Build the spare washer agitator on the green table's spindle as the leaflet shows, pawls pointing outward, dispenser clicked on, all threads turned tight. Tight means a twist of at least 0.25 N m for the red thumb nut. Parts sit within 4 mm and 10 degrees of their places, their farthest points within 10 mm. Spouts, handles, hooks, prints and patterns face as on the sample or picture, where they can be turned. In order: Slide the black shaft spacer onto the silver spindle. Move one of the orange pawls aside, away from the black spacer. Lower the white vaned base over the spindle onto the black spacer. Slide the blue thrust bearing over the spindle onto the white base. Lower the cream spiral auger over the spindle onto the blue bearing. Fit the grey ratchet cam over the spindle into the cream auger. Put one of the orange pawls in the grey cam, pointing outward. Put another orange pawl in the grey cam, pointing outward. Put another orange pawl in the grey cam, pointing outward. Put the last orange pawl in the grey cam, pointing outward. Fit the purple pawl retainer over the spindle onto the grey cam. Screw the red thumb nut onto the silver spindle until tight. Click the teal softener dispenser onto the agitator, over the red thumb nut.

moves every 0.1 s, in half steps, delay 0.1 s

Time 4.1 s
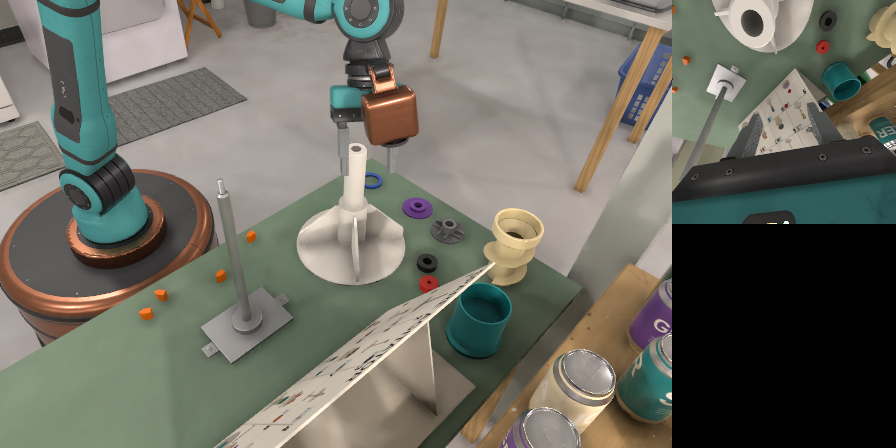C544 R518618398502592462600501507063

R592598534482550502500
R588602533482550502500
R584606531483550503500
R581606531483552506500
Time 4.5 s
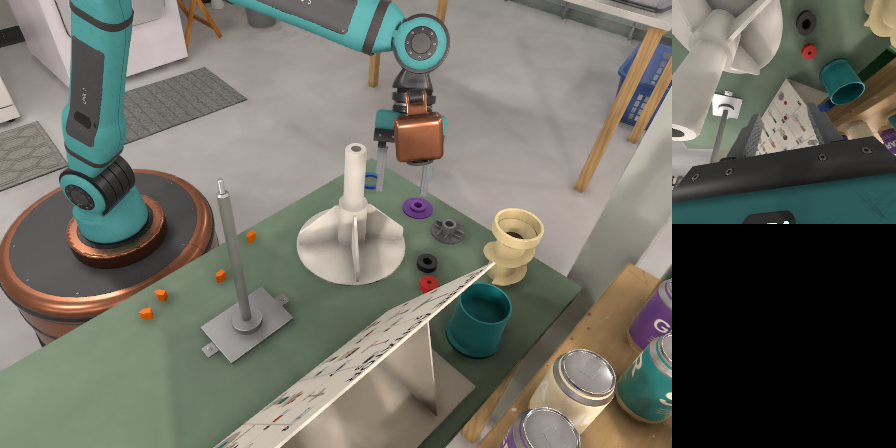C544 R533633403490588454598501480063

R580606530483552506500
R578606531485550507500
R575602532486548509500
R570594529486546509500
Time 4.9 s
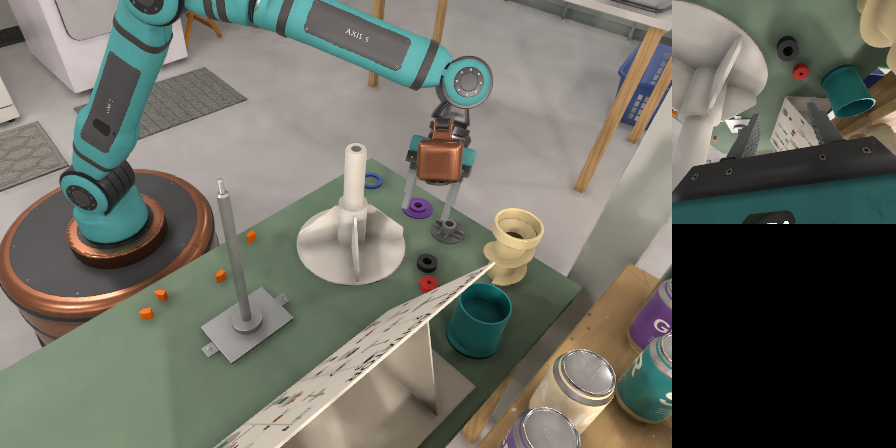C544 R545650408475583451589500454063

R558578526489538509500
R544562518492530506500
R528540514496520504500
R517524508497514503500
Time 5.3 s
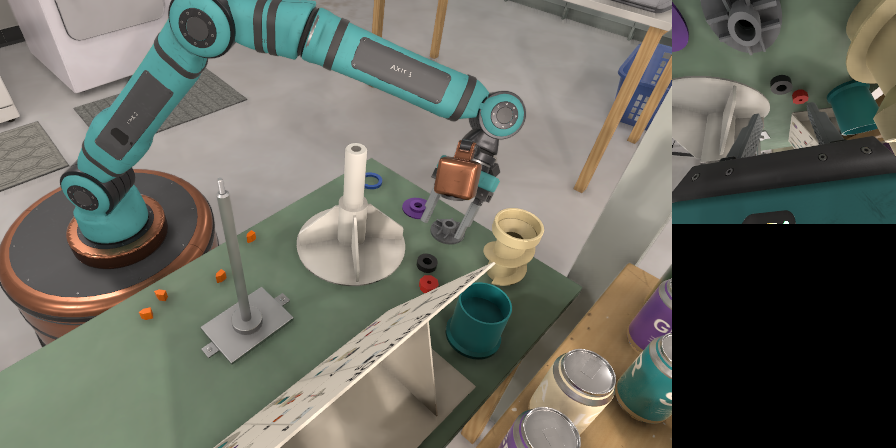C544 R555664413461579453577500436063

R509512506
hold
hold
hold
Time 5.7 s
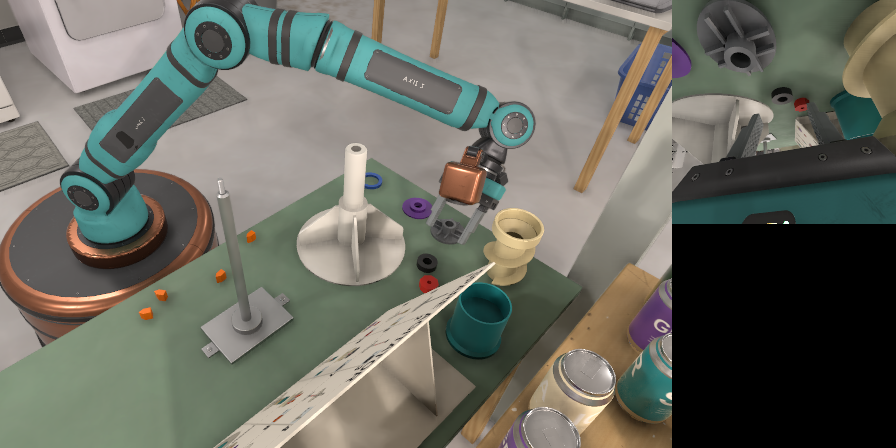C544 R558667414457578454573500432063

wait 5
R496496499
R496494499
hold
hold
hold
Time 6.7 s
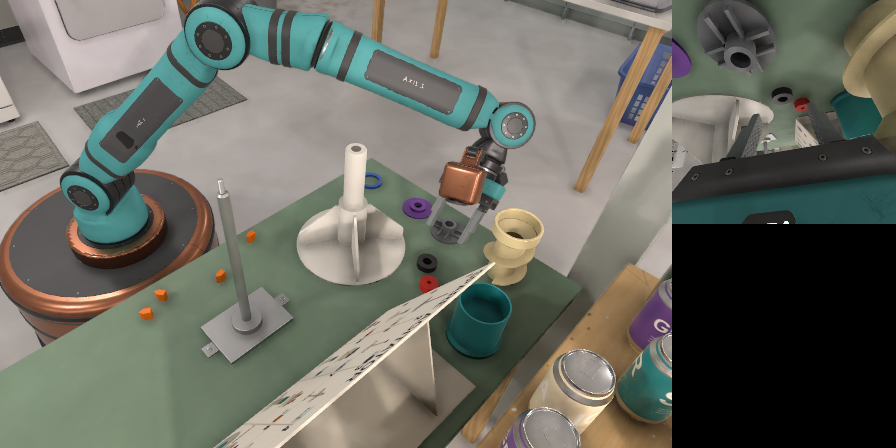C544 R558667414457578454573500431063

hold
R490506493492500506500
R483518486483500514500
R473530476475500523500
R469538472469500529500
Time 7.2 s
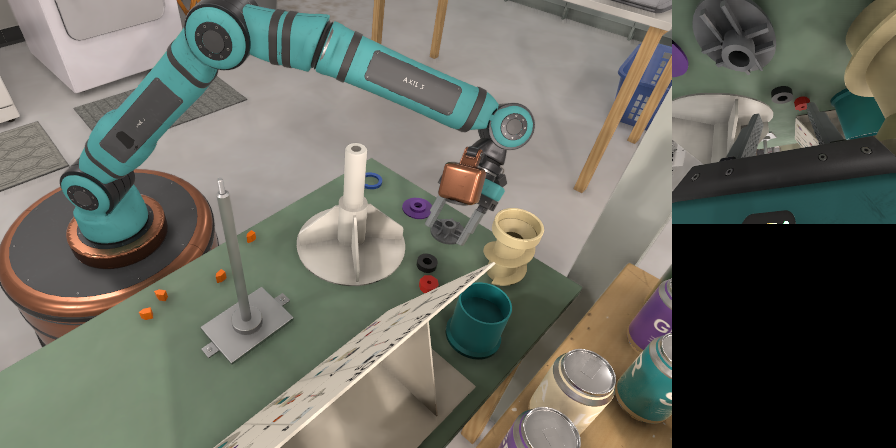C544 R557668413455575452573500431063

R466538472471500530500
R467536474472500526500
R473532479480500520500
R479526482487500513500
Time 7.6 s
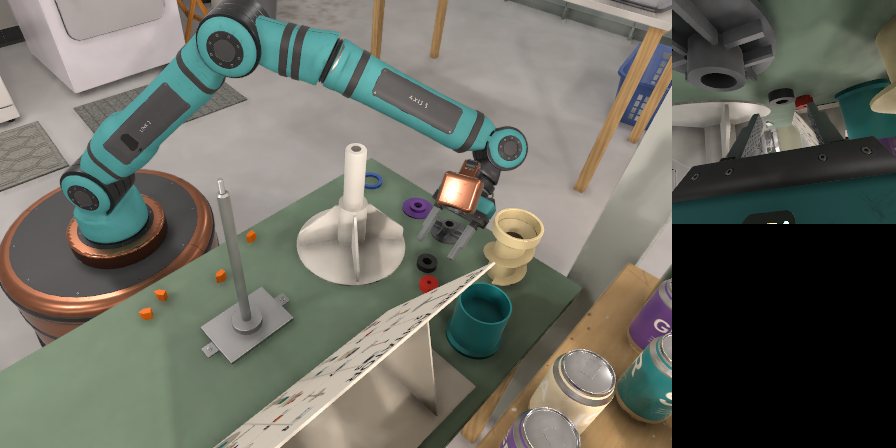C544 R552674409445560442573500431063

R483518486493500507500
R489514489
hold
R494504497
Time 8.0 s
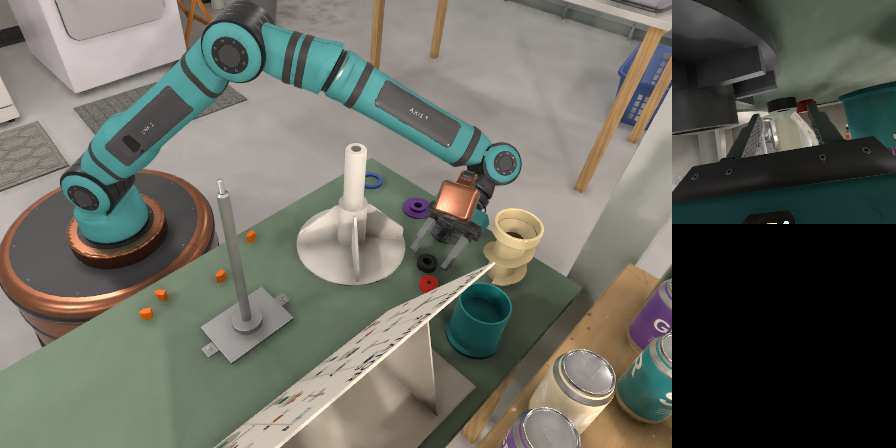C544 R550678406442553438573500431063

R496500499
R496498499500500500497
R497498500500500500496
hold
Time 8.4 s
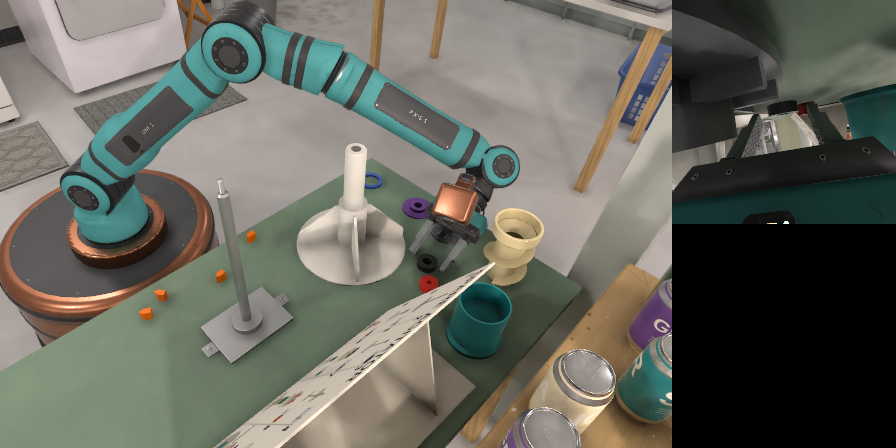C544 R549679406442553438573500431063

R497496500500500500497
R499496499
R499496499500500500497
hold
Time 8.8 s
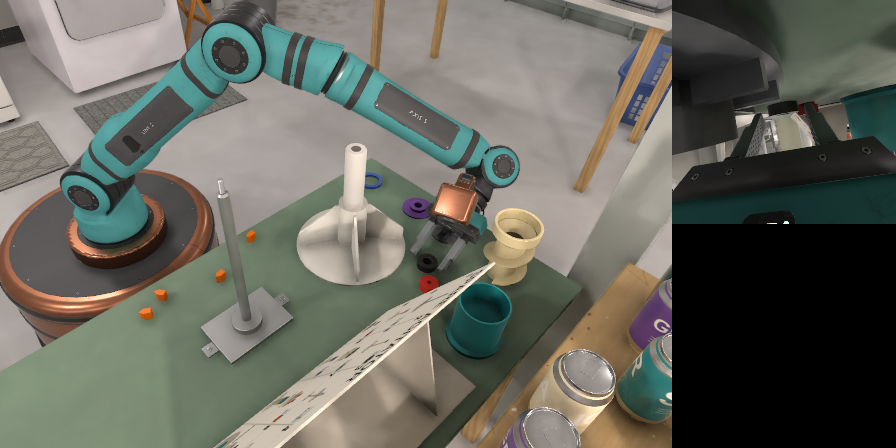C544 R549679406442553438573500431056

R497498500500500500497
hold
R497496500500500500497
hold
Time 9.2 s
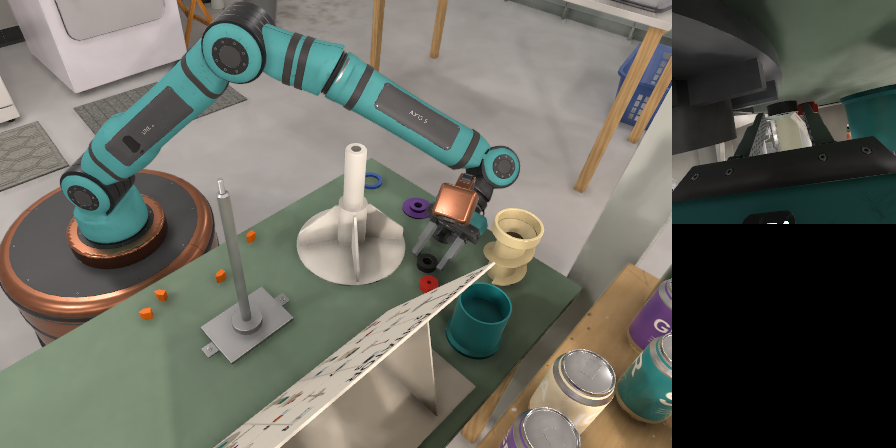C544 R549679406442553438573500431050

R499496499501500499497
hold
R497498500500500500497
hold
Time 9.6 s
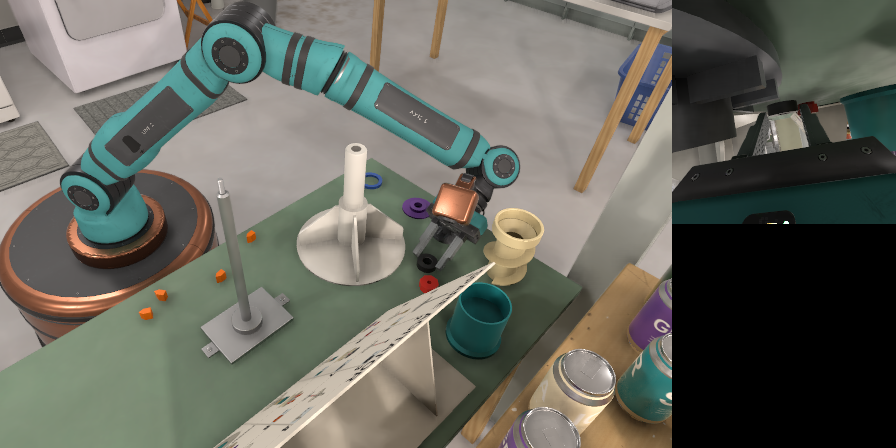C544 R549679406442553438573500431044

R499498501500500500497
hold
R499496499500500497497
hold
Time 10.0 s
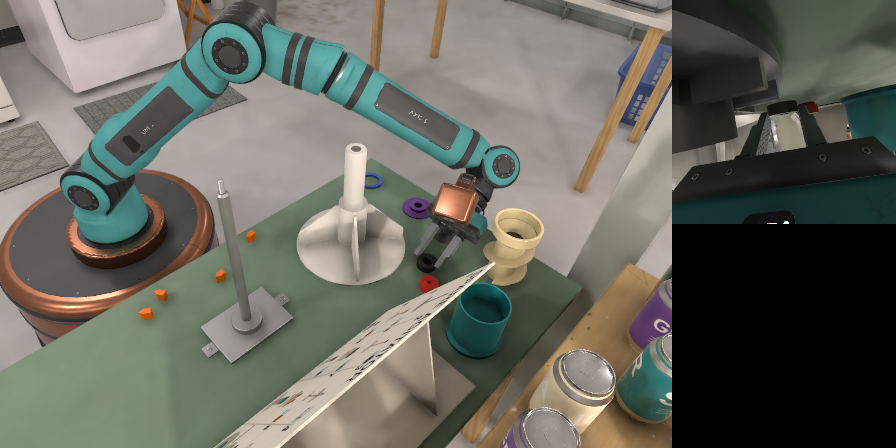C544 R549679406442553438573500431039

R497496500500500500500
hold
hold
hold
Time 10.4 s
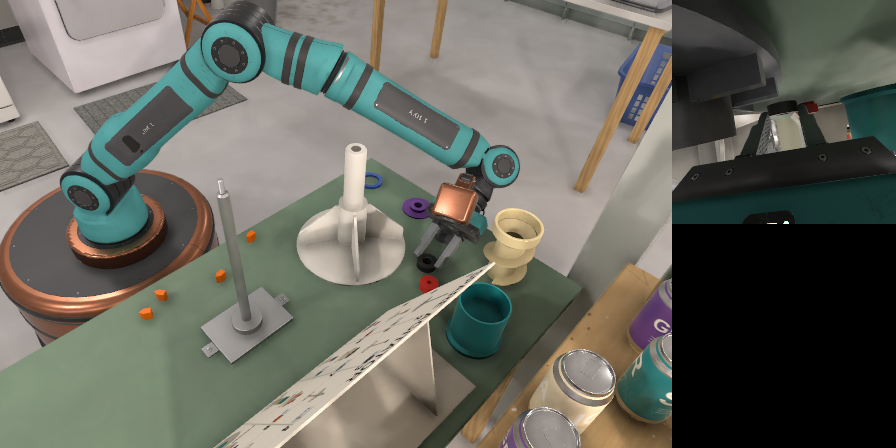C544 R549679406442553438573500431038

R499480499
R496458499500498500500
R491422494499492499500
R481394490499484499500
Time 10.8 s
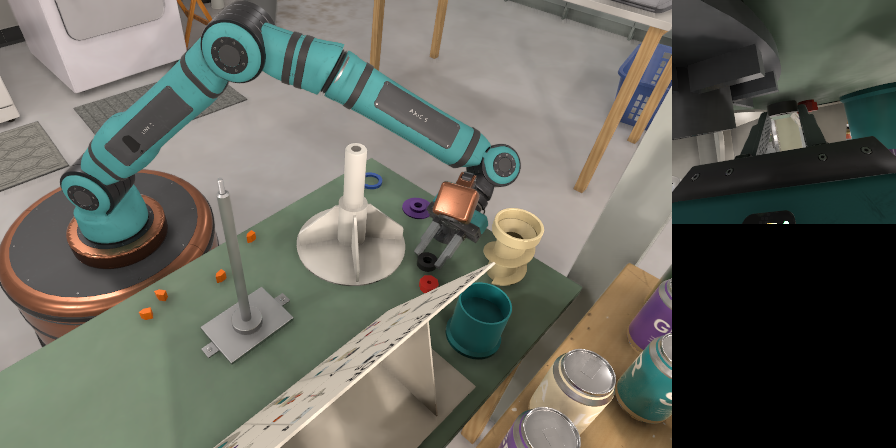C544 R549677406442553438573501432038

R470372485499474499500
R460362481500466500500
R454358475500460500500
R450358474500456500500
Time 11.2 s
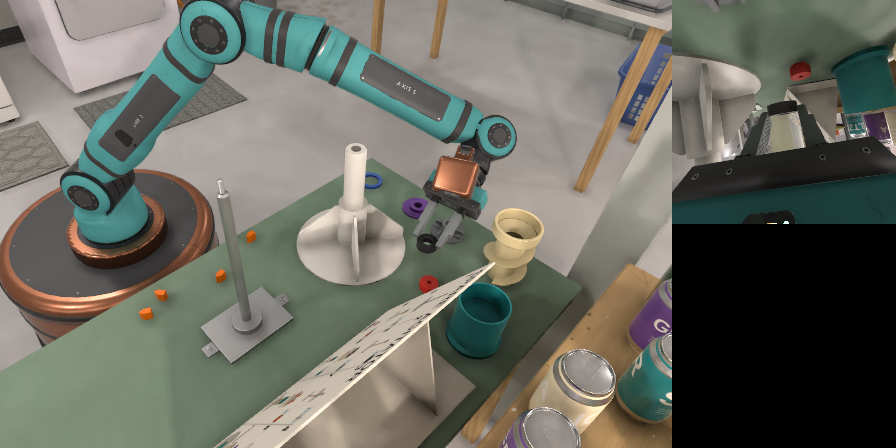C544 R546660404449553432580500440038

R449360472500452500500
R449360475500452500500
R449360475500450500500
R449360475500452500500
